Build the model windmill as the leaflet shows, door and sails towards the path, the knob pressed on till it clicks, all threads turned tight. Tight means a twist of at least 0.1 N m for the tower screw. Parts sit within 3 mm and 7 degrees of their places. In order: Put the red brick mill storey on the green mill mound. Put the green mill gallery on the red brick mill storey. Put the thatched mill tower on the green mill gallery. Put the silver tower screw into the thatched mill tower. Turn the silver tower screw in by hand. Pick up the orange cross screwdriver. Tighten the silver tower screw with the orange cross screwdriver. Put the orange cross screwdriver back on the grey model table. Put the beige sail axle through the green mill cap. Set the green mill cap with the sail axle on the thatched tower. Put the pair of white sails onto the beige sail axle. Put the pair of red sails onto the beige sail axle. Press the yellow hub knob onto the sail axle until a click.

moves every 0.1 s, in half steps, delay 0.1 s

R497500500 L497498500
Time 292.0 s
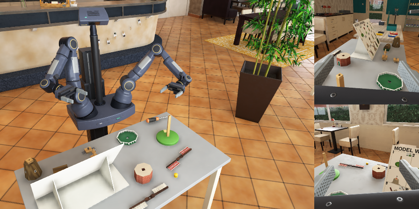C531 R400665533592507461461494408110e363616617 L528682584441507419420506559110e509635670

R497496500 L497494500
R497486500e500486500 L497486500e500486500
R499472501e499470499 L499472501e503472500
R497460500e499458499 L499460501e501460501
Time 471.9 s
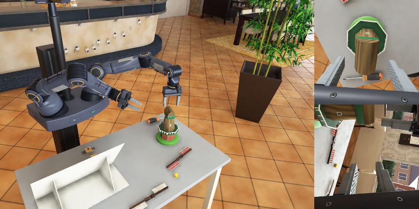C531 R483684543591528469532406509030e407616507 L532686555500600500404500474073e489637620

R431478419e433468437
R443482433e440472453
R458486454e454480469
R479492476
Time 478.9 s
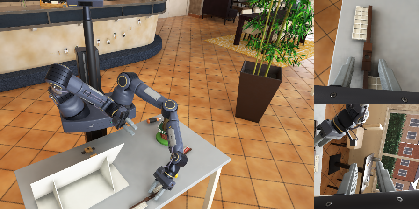C531 R482680478571528436533406496030e399607479 L507751438446574461441500581040e528678534

hold
hold
hold
hold
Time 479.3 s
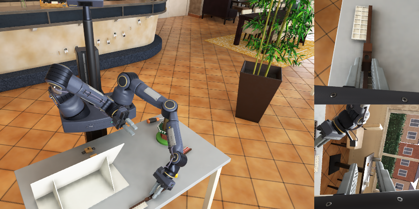C531 R482680478571528436533406496030e399607479 L507751438446575461441500581015e528678533

L499498501
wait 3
R499470501 L499484501
R499442501 L499468501
R497428503 L499446501
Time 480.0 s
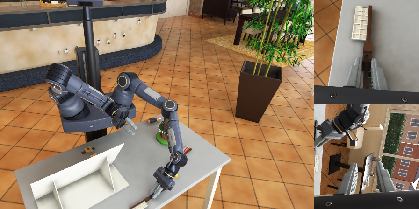C531 R482678478571528436534406496030e398606480 L507750438446575461441500581015e528677533

R497434503 L497430503
R499458501 L499414501
R499484501 L499408501
L497420500
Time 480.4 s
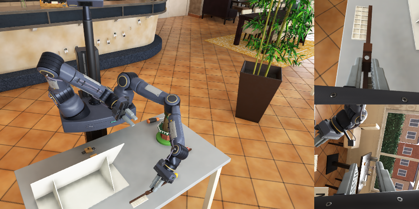C531 R482665479571528436533406496030e389597486 L507736438446575461441500581015e531668536

L496444501
L496468501
hold
hold
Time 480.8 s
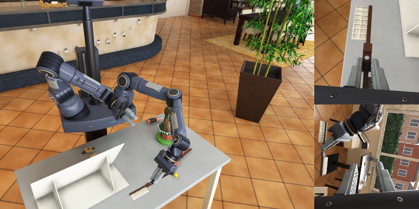C531 R482665479571528436533406496030e389597486 L507723438446575461441500581015e533661537

hold
B500501502
L499498501 B498503510
B495506520
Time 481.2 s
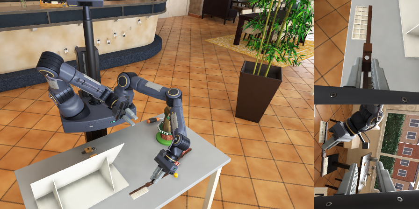C531 R483665479572528436533406496030e389597486 L508723439446575461441500581015e533661538

B492509531
B489512541
B486515551
B484517559
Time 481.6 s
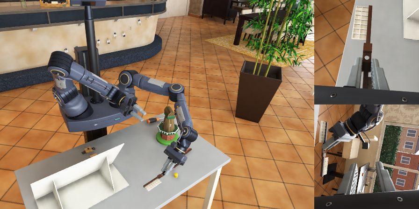C531 R494665493578528444534406500030e399597489 L524723455451575455433500574015e538660553

B483519566
B481521573
B480522576
B479522579
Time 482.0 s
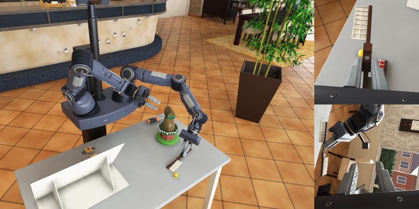C531 R514665522588528461533406506030e420597499 L550723491461575446419500559015e543661589

B478523580
B479522578
B480522577
B481521573
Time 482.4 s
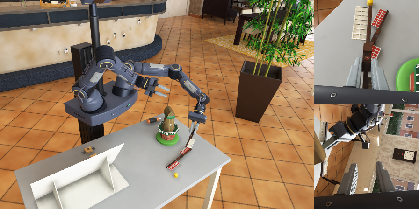C531 R527665561594528483531406514030e442597516 L570723539474575438408500538015e541661632

B481520570
B483518562
B486516555
B489513545
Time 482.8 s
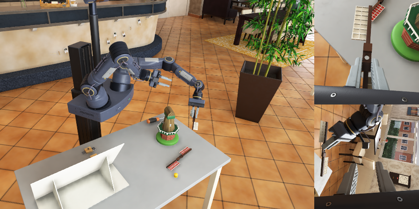C531 R531665595596528502527406520030e457597535 L577723582487575435402500519015e530661669

B491510537
B493507525
B496504513
hold
